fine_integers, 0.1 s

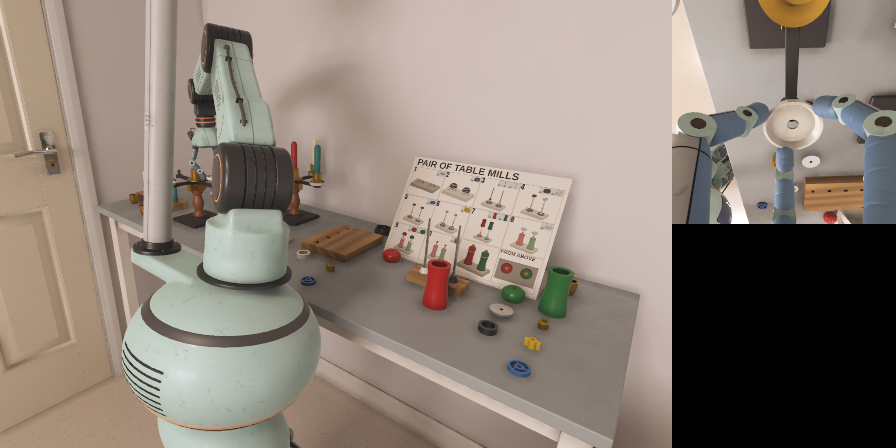R 276 562 182, 2 -2 -100, 86 -51 3, 47, tips 0 -23 146, 31 19 146, -30 18 146. Base. Camera -473 -535 475, 74 58 -33, 62 -78 3
27640,56210,18200,27075,15435,113,4683,0,-2329,14584,3108,1860,14612,-2967,1809,14632,0,0,0

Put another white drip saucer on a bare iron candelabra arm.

27638,56354,17600,27084,15446,142,3188,0,-1685,14326,1790,1439,14293,-1606,1347,14232,-5,5,0
